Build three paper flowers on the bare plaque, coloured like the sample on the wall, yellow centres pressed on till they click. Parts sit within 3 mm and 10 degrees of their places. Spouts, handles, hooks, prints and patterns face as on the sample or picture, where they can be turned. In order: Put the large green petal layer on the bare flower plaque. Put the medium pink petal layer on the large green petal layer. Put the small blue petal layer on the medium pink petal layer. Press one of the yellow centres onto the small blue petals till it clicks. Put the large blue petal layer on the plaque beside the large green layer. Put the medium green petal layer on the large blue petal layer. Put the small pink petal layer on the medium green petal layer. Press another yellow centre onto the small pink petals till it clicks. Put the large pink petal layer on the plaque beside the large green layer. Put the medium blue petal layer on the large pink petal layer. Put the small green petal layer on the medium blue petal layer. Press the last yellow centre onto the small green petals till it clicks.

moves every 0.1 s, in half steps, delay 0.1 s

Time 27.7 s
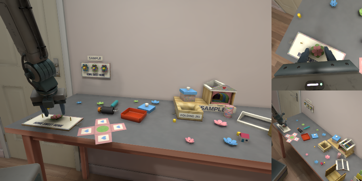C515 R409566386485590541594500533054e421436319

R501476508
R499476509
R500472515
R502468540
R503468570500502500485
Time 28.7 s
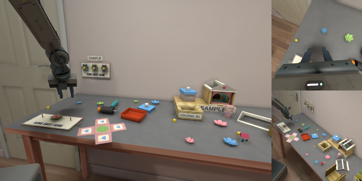C515 R411556417485588545595500532039e413441329

R505516609505502502500
R507526595
R505532574504502500500
R502538547
R500536526
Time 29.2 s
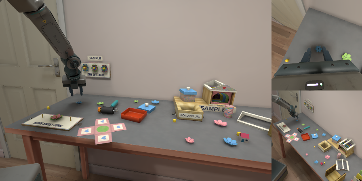C515 R412563439485587547595500531039e412453346

R502528510
R502520504
R500510500
R500506500
hold
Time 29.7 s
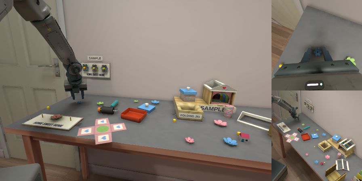C515 R412567441485587548595499531039e413456349

hold
hold
R503506497501502502500
R505512496501506502500
R506516498
R500516500
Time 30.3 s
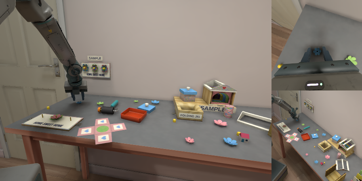C515 R413570440486586548596500528039e415456349

R500514500
R500512500
R500508500
R500506500
R500502500
